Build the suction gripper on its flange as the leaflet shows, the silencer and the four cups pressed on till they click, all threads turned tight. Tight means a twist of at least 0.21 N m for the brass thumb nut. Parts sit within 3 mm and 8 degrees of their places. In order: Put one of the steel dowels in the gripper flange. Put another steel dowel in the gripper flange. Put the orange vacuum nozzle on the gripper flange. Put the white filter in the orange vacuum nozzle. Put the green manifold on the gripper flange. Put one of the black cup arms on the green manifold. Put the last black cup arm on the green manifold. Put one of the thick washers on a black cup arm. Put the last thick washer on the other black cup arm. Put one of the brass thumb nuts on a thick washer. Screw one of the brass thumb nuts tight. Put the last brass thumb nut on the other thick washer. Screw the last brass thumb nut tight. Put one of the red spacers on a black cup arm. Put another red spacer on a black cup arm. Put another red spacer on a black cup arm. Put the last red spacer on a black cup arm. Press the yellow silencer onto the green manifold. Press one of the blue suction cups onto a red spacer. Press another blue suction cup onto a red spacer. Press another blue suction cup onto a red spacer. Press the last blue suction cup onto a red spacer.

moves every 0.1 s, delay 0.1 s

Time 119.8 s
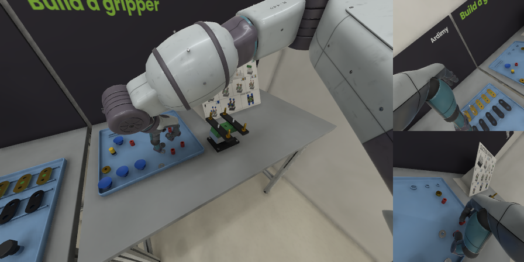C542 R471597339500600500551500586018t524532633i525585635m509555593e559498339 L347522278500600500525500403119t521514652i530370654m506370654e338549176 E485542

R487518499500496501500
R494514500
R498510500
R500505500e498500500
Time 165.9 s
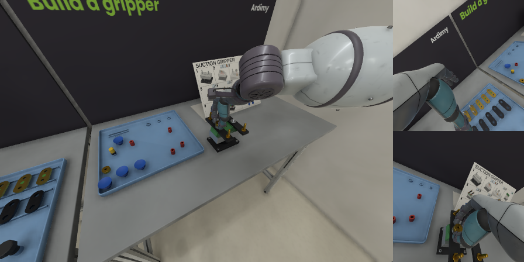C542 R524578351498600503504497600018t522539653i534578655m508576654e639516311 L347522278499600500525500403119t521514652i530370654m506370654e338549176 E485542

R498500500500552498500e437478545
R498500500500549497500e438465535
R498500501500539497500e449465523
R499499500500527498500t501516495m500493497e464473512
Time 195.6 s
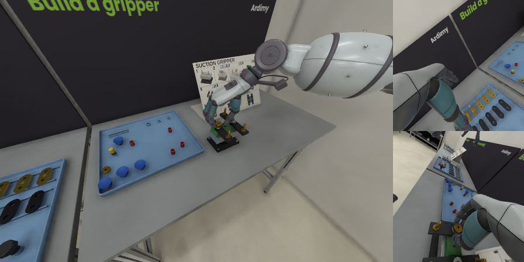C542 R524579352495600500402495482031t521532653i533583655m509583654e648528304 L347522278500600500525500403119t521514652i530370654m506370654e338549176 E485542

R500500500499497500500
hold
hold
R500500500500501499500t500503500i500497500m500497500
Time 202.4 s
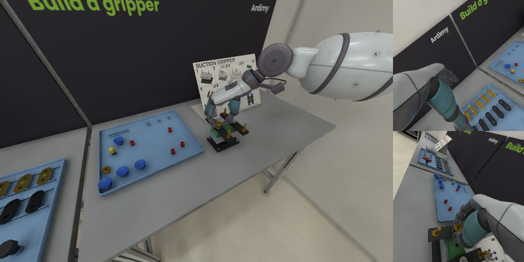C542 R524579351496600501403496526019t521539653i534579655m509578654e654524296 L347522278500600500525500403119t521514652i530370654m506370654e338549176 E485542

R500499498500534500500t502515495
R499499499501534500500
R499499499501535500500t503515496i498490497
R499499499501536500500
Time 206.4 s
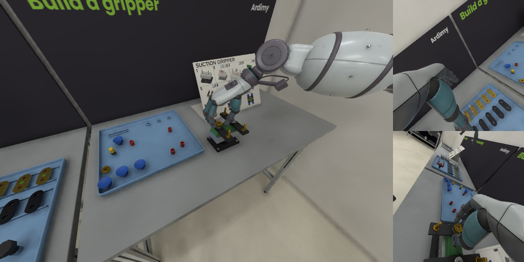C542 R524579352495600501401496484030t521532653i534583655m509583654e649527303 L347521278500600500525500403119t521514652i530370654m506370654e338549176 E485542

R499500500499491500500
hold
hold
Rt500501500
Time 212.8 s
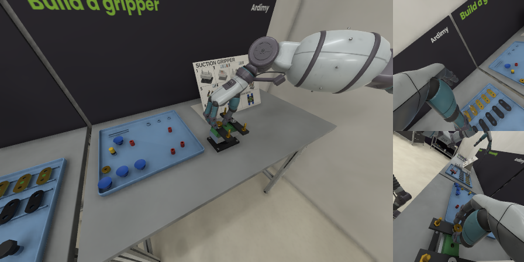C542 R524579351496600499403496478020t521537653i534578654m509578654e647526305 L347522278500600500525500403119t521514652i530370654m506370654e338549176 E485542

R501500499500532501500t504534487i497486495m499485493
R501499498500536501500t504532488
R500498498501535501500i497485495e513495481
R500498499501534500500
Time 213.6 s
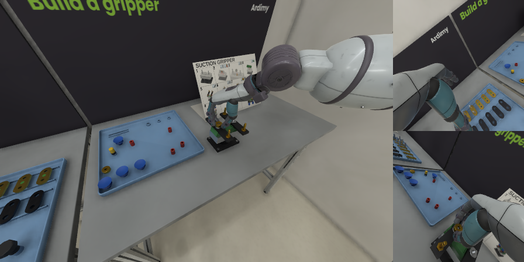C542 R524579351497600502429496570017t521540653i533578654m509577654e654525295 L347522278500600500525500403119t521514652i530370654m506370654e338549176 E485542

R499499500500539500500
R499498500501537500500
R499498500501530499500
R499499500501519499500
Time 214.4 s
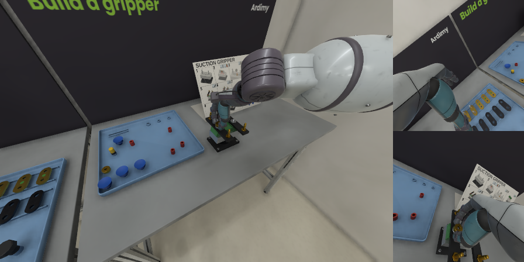C542 R524579351499600504481495598017t520540653i533578654m509577654e645524306 L347522278500600500525500403119t521514652i530370654m506370654e338549176 E485542

R500499501500507500500
R500499501500515500500e486491513
R499499501500521500500
R499499501500523499500
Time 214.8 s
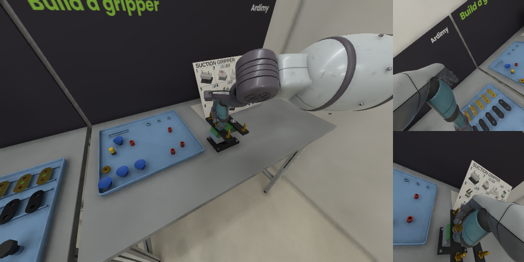C542 R524580351499600504504496600017t520540653i533578654m509577654e640522311 L347522278500600500525500403119t521514652i530370654m506370654e338549176 E485542

R499499501500520499500
R499499501500515499500
R500498501500508499500
hold
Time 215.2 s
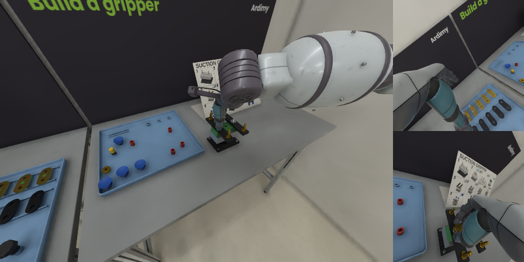C542 R524580351500600504522496598017t519540653i533577654m509577654e633521317 L347522278500600500525500403119t521514652i530370654m506370654e338549176 E485542

hold
R500499501500508500500t507531488e491494506
R500499501500516500500
R499499502500521499500e475489517
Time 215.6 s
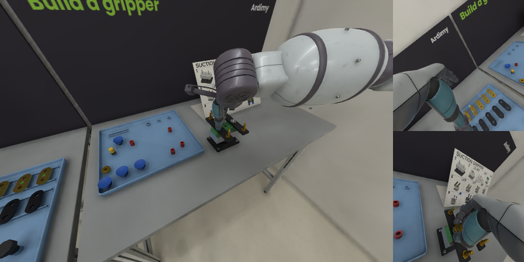C542 R524579351500600504533496594017t520540653i533578654m509577654e630518320 L347521278500600500525500403119t521514652i530370654m506370654e338548176 E485542

R499499502499523499500e471480516
R500499502500520499500e475474511
R500499502500515499500e481474506
R500499501500509499500
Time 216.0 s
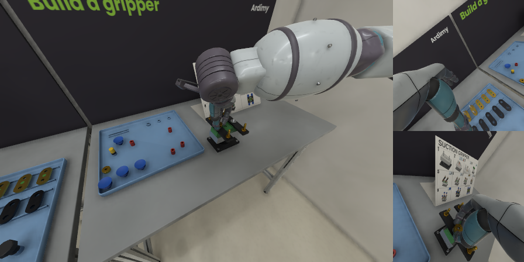C542 R524579351502600504557496582017t519540653i533577654m509577654e620510324 L347522278500600500525500403119t521514652i530370654m506370654e338549176 E485542

hold
hold
hold
R501499501500499500500t507524492i498490497m499488495
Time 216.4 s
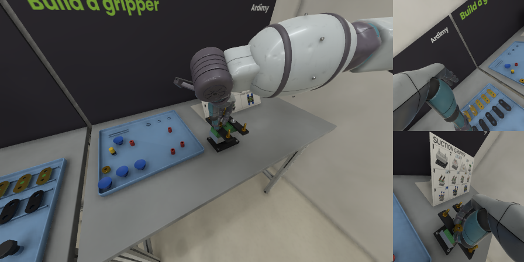C542 R523579351502600504560496580017t519540653i533577654m509577654e619509325 L347522278500600500525500403119t521514652i530370654m506370654e338549176 E485542

R501499501500496500500t502508498i499497499m500496499
R501499501500490500500t500499500i500501500m500501500
R501499501500483500500
R501499500500472500500i500501500m500501500e532504479
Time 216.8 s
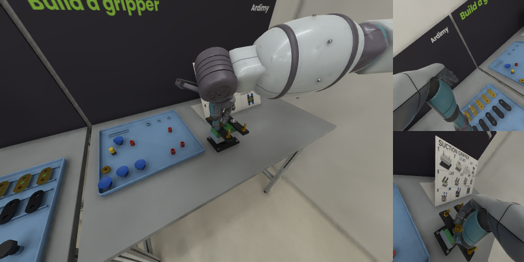C542 R523579351502600504547496588021t519537653i533578654m509578654e623510322 L347522278500600500525500403119t521514652i530370654m506370654e338549176 E485542

R502500499500463500500t500501500i500501500m500501500
R502499499500457500500t499499499i500503500m500503500
R503500499500453501500t499497499i500504500m500505500e552523457
R502500500501454502500
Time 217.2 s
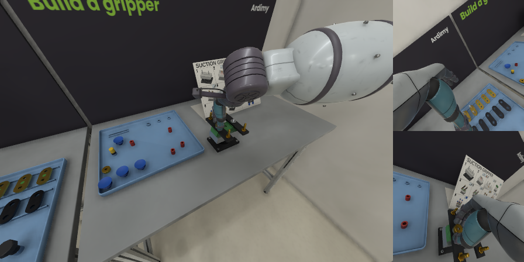C542 R524579351501600503489497599025t519536653i533581654m509581654e641516309 L347522278500600500525500403119t521514652i530370654m506370654e338549176 E485542

R502499500501457502500t500497500m500501500
R501500501500460502500t502498501e527517470
R501500501500462502500
R501500501500464502500m500501500
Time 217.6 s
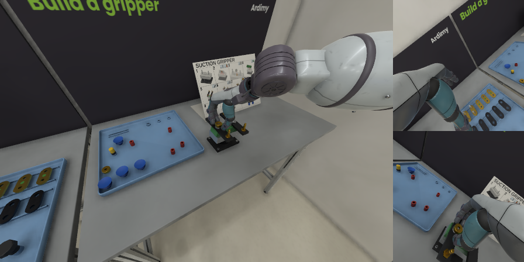C542 R524579351498600503435496576030t520532653i533583654m509583654e653523297 L347522278500600500525500403119t521514652i530370654m506370654e338549176 E485542

R501500501500465501500t501500500i500500501m500501500
R501499502500466501500e500502499
R501500502499468501500
R500500502499471501500t501500500
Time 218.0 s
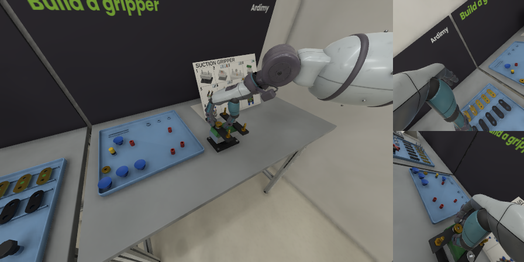C542 R524579351497600502406496535031t521532653i534583655m509583654e654524295 L347522278500600500525500403119t521514652i530370654m506370654e338549176 E485542

R499500501499476501500
R499500501500486501500
hold
hold
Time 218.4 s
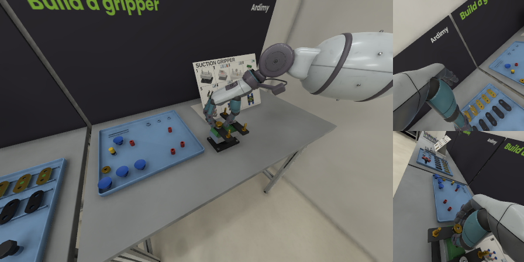C542 R524579351495600501401495513031t521532653i533583655m509584654e653526298 L347522278500600500525500403119t521514652i530370654m506370654e338549176 E485542

Ri500499500
R500500500499501499500t500504500i500495500m500497500
R500501500499503499500t500505500i500494500m500496500
R500501500500504500500i500494500m500496500
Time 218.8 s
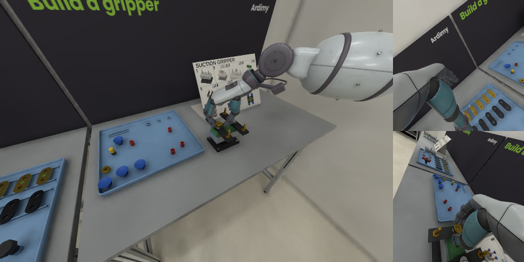C542 R524579351496600500401496515025t521535653i534579655m509581654e652525298 L347522278500600500525500403119t521514652i530370654m506370654e338549176 E485542

R501500499500506500500t500504500i500499499m500495500
R501499499500513500500t500499500m500495500
R500500500500521500500t501500500i500497499m500501500e507495491
R500500499501524501500t501512497i499490498m500496498
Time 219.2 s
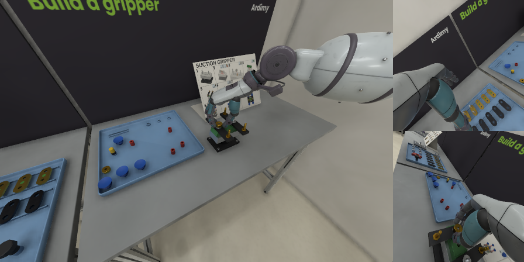C542 R524579351496600501406496534022t521536653i534579655m509578655e654525296 L347522278500600500525500403119t521514652i530370654m506370654e338549176 E485542

R500499499501525500500t502525492i498485496m499490495
R500500499500525500500t504533487i497482494m499485493
R500499500500525500500t505531488
R500499500501520500500i497483494m499484493
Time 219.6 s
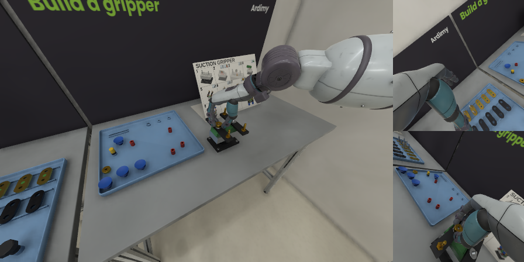C542 R524580351497600502424496565016t518541652i535576654m508578654e655524295 L347522278500600500525500403119t521514652i530370654m506370654e338549176 E485542

R500499500501514500500t508530489e496494503
R500499501500508500500t509526491i496484495m500487495
Rt511530489i495483494m500486494
hold
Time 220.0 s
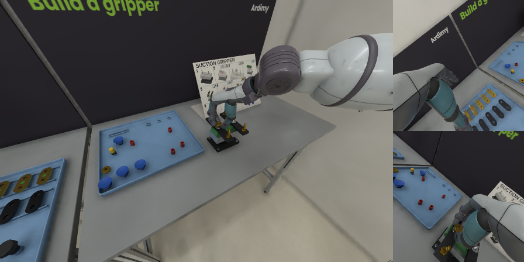C542 R524579351497600503434496575015t517540652i535575655m508577654e654523296 L347522278500600500525500403119t521514652i530370654m506370654e338549176 E485542

hold
R500499501501509500500
R500499500500518500500
R500499500500524500500
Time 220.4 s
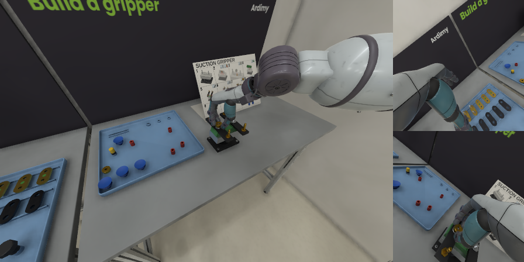C542 R524579351497600503444495583015t518540652i535575655m508576653e653522297 L347522278500600500525500403119t521514652i530370654m506370654e338549176 E485542

R500500500500526499500t511531488i496482493e483489518
R500499501500527499500
R500499501500527499500
R500500501500523500500t513531488e480486519
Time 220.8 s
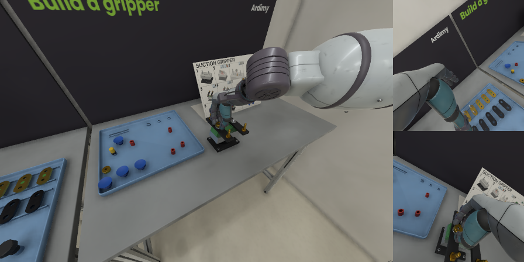C542 R524579351498600504479496598015t516540652i535575655m508576654e646518305 L347522278500600500525500403119t521514652i530370654m506370654e338549176 E485542

R500500501500517499500
R501499500500509499500t516531488
hold
hold
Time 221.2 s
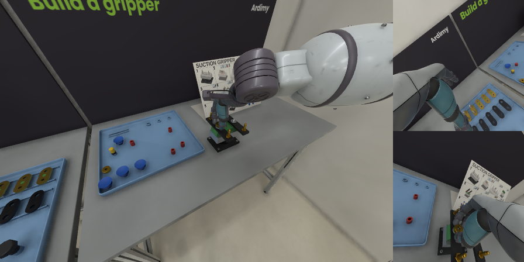C542 R524579351499600504493495600015t516540652i535575654m508576654e642515308 L347522278500600500525500403119t521514652i530370654m506370654e338549176 E485542

hold
Rt513524492i496486495m500490496
Rt505508498i499495499m500496499
Rt500499500i500501500m500501500
R501500501
Rt501500500i499501500
Rt501500500i499500500m500501500
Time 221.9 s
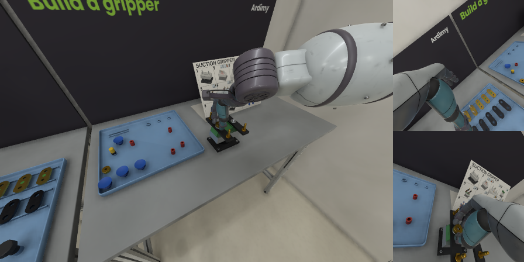C542 R524579351499600505494495600020t515537652i535577655m508578654e641515309 L347522278500600500525500403119t521514652i530370654m506370654e338549176 E485542

Rt501498500i500502500m500503500
Rt503494500i500507499m500507500
Rt505492500i499509499m500507500
Rt505495501i499506500m501504501
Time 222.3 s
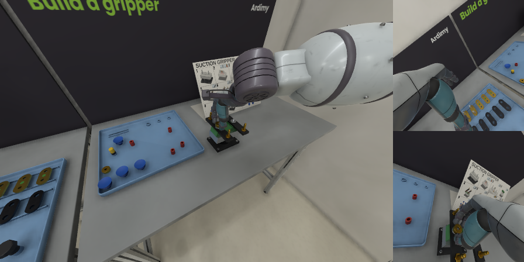C542 R524579351499600504494496600028t517534653i535581654m508582654e641515309 L347522278500600500525500403119t521514652i530370654m506370654e338549176 E485542

hold
Rt502501500i499499500
Rt501501500
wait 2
R500492500t500498500i500502500m500502500
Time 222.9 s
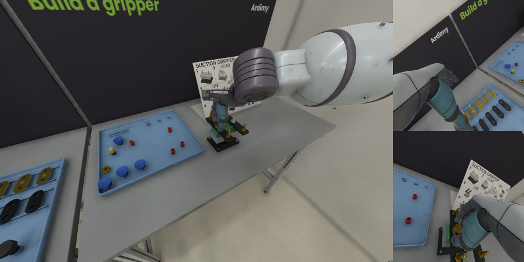C542 R524579351499600504494496600034t521531653i533585654m509585655e641515309 L347522278500600500525500403119t521514652i530370654m506370654e338549176 E485542

R499483500t500495500i500506500m500506500
R496479499t500491500i500509500m500509500
R491480497t500489500i500511500m500511500
R479485495501500500500t500489500i500511500m500511500e480483513
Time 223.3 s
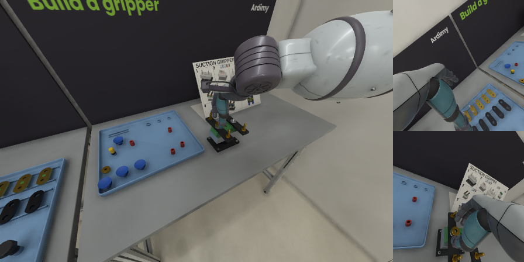C542 R523572351499600504494496600047t521525653i533592654m509592655e639512309 L347522278500600500525500403119t521514652i530370654m506370654e338549176 E485542

R467491492503500500500t500488500i500511500m500511500e468480522
R457497489503500500500t500488500i500511500m500511500e457481529
R451502487503499500500t501489500i500510500m500510500e449483532
R449505487504499500500e443486533
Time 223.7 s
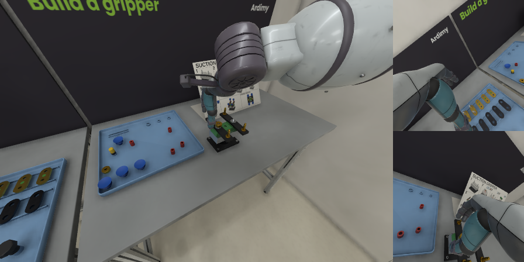C542 R508569347499600508494492599075t521510653i533606654m509606655e622503320 L347522278499600500525500403119t521514652i530370654m506370654e338549176 E485542

R449507487504499500500e440486530
R449509486504499500500t500499500e439490528
R449510486504499501500e438493524
R449509487503499501500e437495520
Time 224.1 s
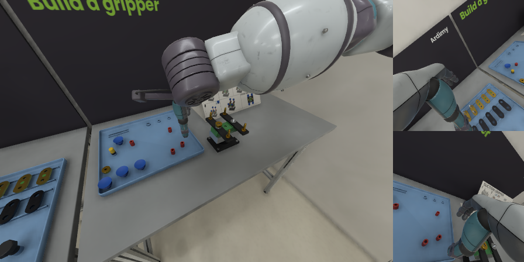C542 R483573341499599515493485599085t522505653i533610654m509610655e596499332 L347522278499600500525500403119t521514652i530370654m506370654e338549176 E485542

R449509487503499500500e437496517
R449509487504499500500e436499514
R450509486504499501500e438501510
R450508486504499501500e438502506
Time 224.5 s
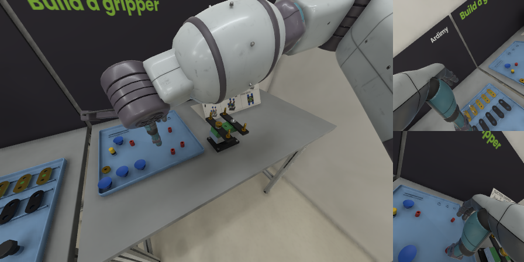C542 R464576336499598519492481598085t521505653i533610654m509610655e568498338 L347522278499600500525500403119t521514652i530370654m506370654e338549176 E485542

R450509487504499501500e439503503
R449509487504499501500e440504500
R450510487504499501500e441507497
R452512487504499501500e445508495
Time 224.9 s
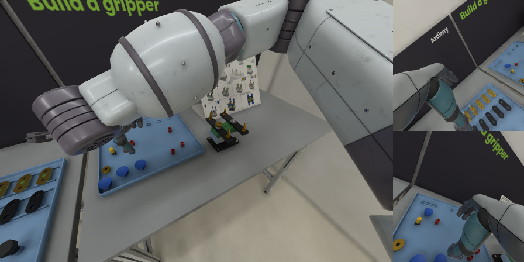C542 R442580331498597525491475596085t521505653i533610654m509610655e542500338 L347522278499600500525500403119t521514652i530370654m506370654e338549176 E485542

R456513488503499501500e450509493
R462513490503499501500e458509493
R469515492503499501500e464510493
R478517494
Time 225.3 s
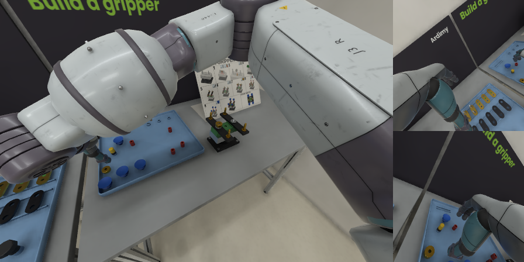C542 R424585326497596529490471595085t521505653i533610654m509610655e522504335 L347522278500600500525500403119t521514652i530370654m506370654e338549176 E485542

R485517496
R493514499
R498510500
R500505500501500500500
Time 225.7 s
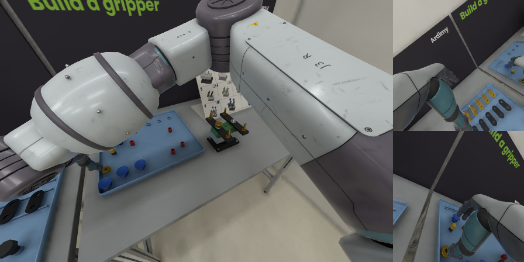C542 R418592325497595530490470595085t521505653i533610654m509610655e517508334 L347522278500600500525500403119t521514652i530370654m506370654e338549176 E485542

hold
hold
hold
hold
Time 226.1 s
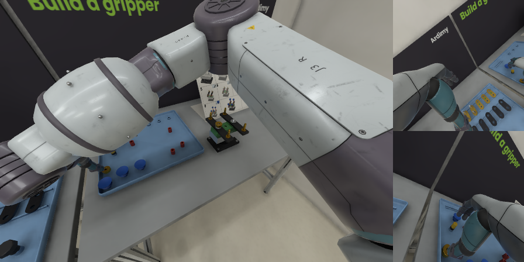C542 R418593325497595531490469595085t521505653i533610654m509610655e516509334 L347522278500600500525500403119t521514652i530370654m506370654e338549176 E485542

hold
hold
R500506500
R500511501
R500511502e499504501
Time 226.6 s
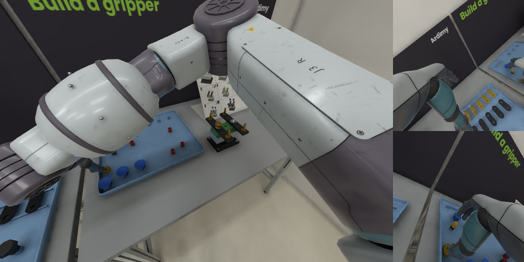C542 R418595325497595531490469595085t521505653i533610654m509610655e516510335 L347522278500600500525500403119t521514652i530370654m506370654e338549176 E485542

R500508503e499502500
R499504506e502500501
R499501509
R499501511
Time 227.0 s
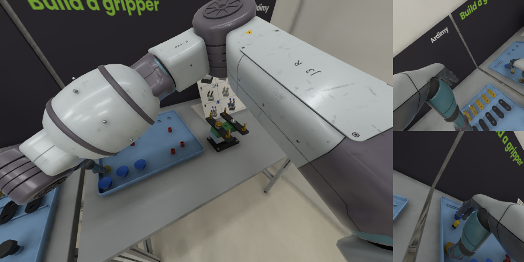C542 R418597327497595531490469595085t521505653i533610654m509610655e516510335 L347522278500600500525500403119t521514652i530370654m506370654e338549176 E485542

R499501509
Rt500502500
R500501502
hold
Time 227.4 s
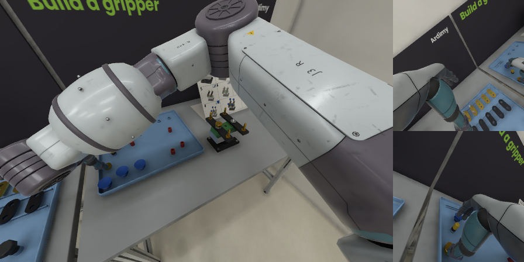C542 R418597329497595530490470595085t521505653i533610654m509610655e517511335 L347522278500600500525500403119t521514652i530370654m506370654e338549176 E485542

hold
R500495500t500501500i500496500m500497500
R500489499499500500500i500492500m500493500
R501489497498500500500i500489500m500490500
R501492495496500500500i500489500m500489500
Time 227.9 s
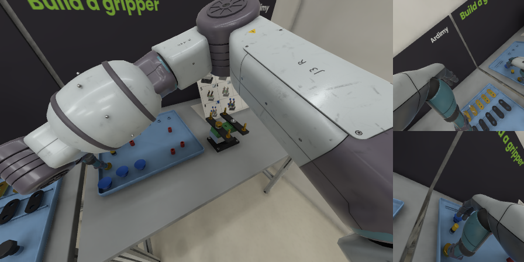C542 R418594329497596529490471595080t521505653i533605654m509606655e519509335 L347522278500600500525500403119t521514652i530370654m506370654e338549176 E485542

R501494494495500500500i500489500m500489499e506495501
R501496494495500500500i500489500m500489499
R501498494495500499500i500489500m500489500
R501499494495500499500t500503500i500501500m500501500
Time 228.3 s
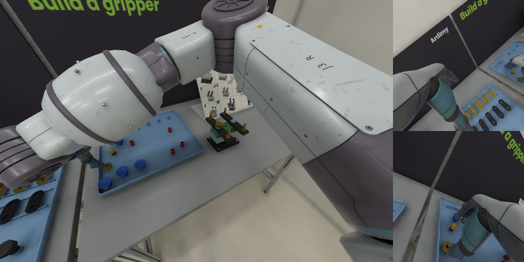C542 R418592326497597523490477597065t521506653i533591654m509592654e521509336 L347522278500600500525500403119t521514652i530370654m506370654e338549176 E485542

R501499495494500499500t500509500i500500499m499500500
R501499495494500500500t500503500i500499500m500498500
R501500494495500500500t500504500
R501501493495500499500t500504500m500495500
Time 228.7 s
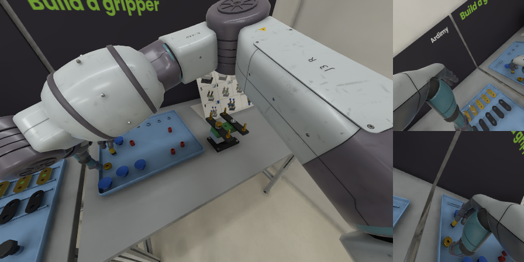C542 R419592323498599515490485598057t521511653i533589654m509589654e522510337 L347522278500600500525500403119t521514652i530370654m506370654e338549176 E485542

R501503494495500499500t500508500i500496500m500496500
R501505494495500500500t500511500
R501508495495500500500t500512500m500498500
R501511496496500499500t500512500e501506502
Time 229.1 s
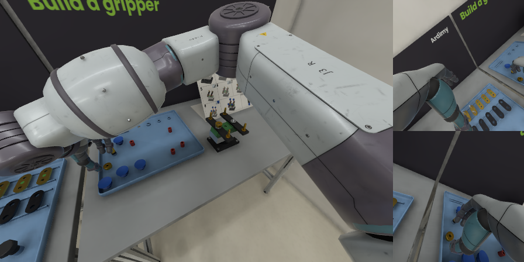C542 R419593320499600508489492599044t521520653i533584654m509585654e524513338 L347522278500600500525500403119t521514652i530370654m506370654e338549176 E485542

R500511498t500502500m500499500e499505501
R500509499499500500500t501507499i500496499m500496499e500504501
R500506499t500501500i500499500m500500501
Rt500505500m500501500
